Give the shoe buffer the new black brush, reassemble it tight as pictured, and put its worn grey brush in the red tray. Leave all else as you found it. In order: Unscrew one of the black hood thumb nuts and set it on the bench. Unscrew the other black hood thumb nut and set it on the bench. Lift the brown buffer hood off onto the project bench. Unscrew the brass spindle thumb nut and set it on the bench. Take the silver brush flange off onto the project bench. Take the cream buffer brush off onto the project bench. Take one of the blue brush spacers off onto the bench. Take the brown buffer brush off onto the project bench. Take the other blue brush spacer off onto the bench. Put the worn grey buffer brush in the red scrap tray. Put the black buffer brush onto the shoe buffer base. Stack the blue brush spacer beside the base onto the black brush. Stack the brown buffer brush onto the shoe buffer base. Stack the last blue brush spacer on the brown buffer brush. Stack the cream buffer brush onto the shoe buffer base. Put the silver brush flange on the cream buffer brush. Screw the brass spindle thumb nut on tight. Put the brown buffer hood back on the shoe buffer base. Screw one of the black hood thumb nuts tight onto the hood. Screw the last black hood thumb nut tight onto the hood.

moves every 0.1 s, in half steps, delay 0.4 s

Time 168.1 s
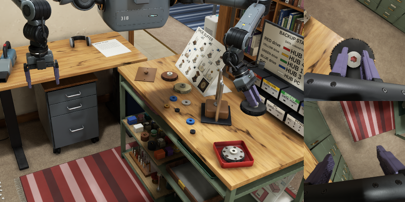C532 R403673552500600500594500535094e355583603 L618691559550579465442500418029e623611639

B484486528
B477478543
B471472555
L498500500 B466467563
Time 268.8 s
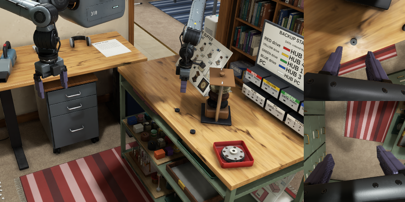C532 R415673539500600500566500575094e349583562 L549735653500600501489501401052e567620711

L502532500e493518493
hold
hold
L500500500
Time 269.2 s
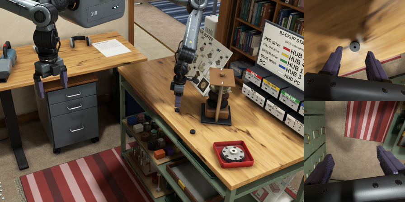C532 R415673539500600500566500575094e349583562 L545757654500600501489501401052e563634704

L500504500
L500518498
L500534498
L498536498
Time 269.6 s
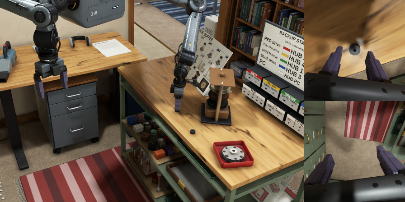C532 R415673539500600500566500575094e349583562 L545760654500600500489500401052e563637703

L500526500500500500460
L500514500500500498460
L500506500498500498460
L500502500
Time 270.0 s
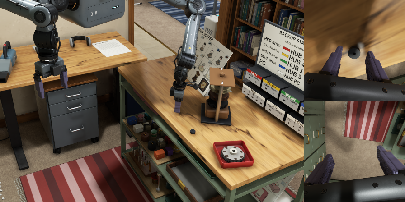C532 R415673539500600500566500575094e349583562 L545765654500600500489500401052e561639702

L500500502500500500460
L500500500500500502468
hold
hold
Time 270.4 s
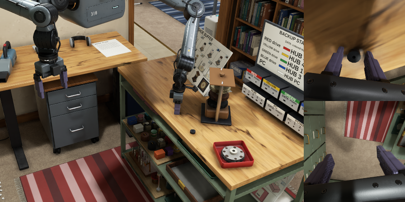C532 R415673539500600500566500575094e349583562 L545768654500600500489500401039e560642701

hold
L500472500500496500500
L502440500500488500500
L508412501502464500500e523450529
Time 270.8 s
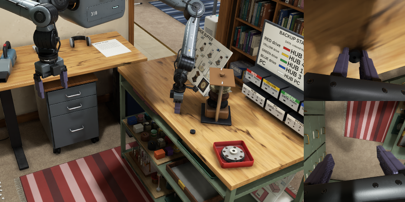C532 R415673539500600500566500575094e349583562 L545768654500600500489500401026e560642701

L509396503502436500500e522448539
L512392502500414500500e517454548
L519396505500400500500e513458547
L529404508502394502500
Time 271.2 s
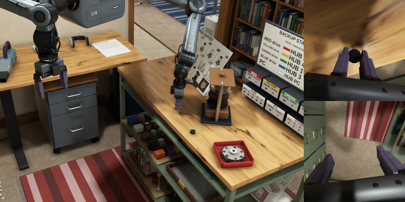C532 R415673539500600500566500575094e349583562 L546759654500600499497499400026e562638704

L540410510502394502500
L550414513500396502500
L559418514500396502500
L567424514502394502500e501466534
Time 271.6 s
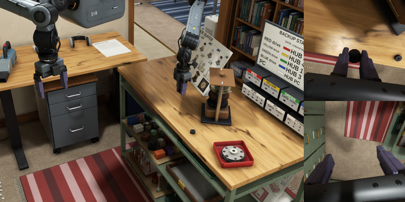C532 R415673539500600500566500575094e349583562 L549736655501600499560499420026e566628714

L571428516502396500500e502456524
L575432517502396500500e501444520
L580440518500396500500e500446516
L586446520500396500500e498444510
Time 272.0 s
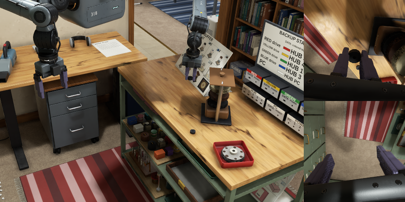C532 R415673539500600500566500575094e349583562 L561717658500600499599500488026e567621724

L588456521500396500500e499454504
L592464521500396500500e498478498
L588478519500402500500e499496496
L563508515502430500500
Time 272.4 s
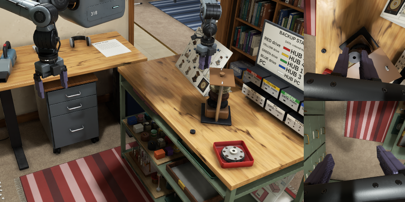C532 R415673539500600500566500575094e349583562 L578702662500600500578500562026e567610729

L533534507502462498500
L512534502500484498500
hold
hold
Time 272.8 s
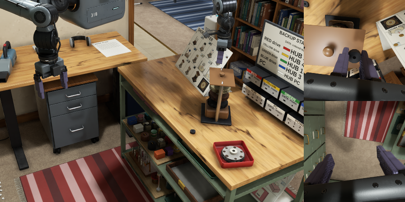C532 R415673539500600500566500575094e349584562 L597696666500600500515501599026e567605729

hold
L498512500
L498524500
L498528498
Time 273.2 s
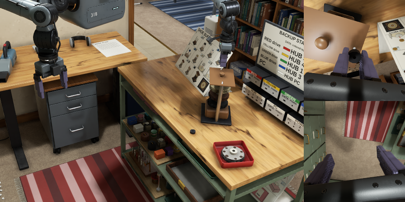C532 R415673539500600500566500575094e349583562 L600701667500600500503500600026e567607727

L498524498
L500514500
hold
L500504500500500500500
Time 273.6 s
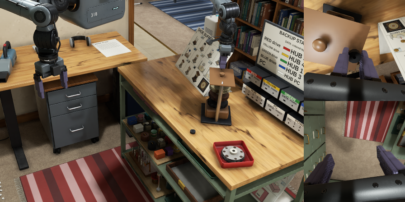C532 R415673539500600500566500575094e349583562 L600705667500600500503500600026e567608727

hold
L500504500500508500500
L500504500500550500500
L500504500500594500500e501484496
L500504500500614500500
L500504500500618500500
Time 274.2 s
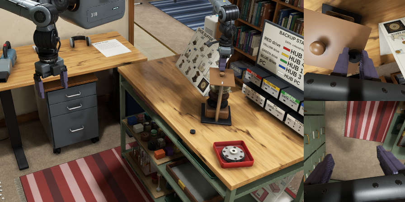C532 R415673539500600500566500575094e349583562 L599707667500600500503500600026e567610726

L500504500500618500500
L500504500500620500500e499480492
L500504500500620500500e499486496
L500504500500618500500
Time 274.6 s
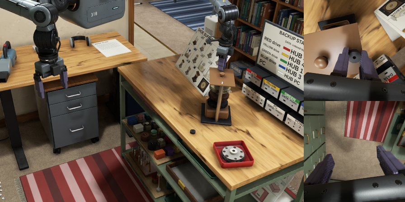C532 R415673539500600500566500575094e349583562 L599707667500600500558500581026e567607725

L500504500500618500500e500498498
L500504500500618500500
L500504500500618500500e501504496
L500504500500618500500
